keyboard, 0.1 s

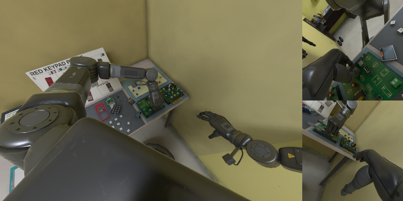R 278 518 167, -12 95 27, -37 -30 88, 96, tips 15 -12 123, 21 106 124, 4 106 125, -13 107 122, -28 104 102. L 19 588 316, 2 100 2, -34 -1 94, 0, tips 20 -36 124, 16 -59 125, 7 -45 62, -10 -43 56, -22 -42 51. Base. Head 26 57. Camera 1423, 0 85 53, 100 0 0

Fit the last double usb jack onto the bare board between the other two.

L> r2 x1
